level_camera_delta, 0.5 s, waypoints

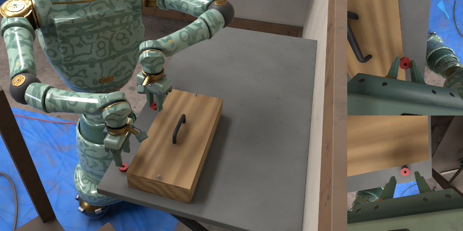R -169 881 766, 0 100 1, -30 1 -95, 50. L -72 840 958, 0 100 0, -81 0 58, 28. Base. Camera 952, -1 68 73, 100 1 0

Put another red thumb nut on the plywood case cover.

R497549502500470500500 L500500500500500500492 B500500500
